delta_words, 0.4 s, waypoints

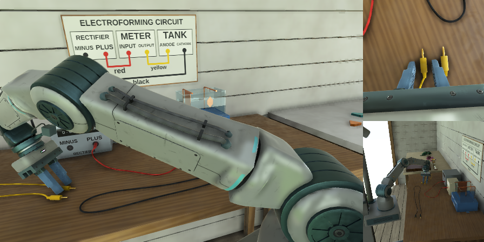R -355 329 491, 45 89 -2, -5 0 -100, 30. Base. Camera 347, -2 31 95, 100 5 0

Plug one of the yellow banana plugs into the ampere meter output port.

R right 1 down 4 B500500500
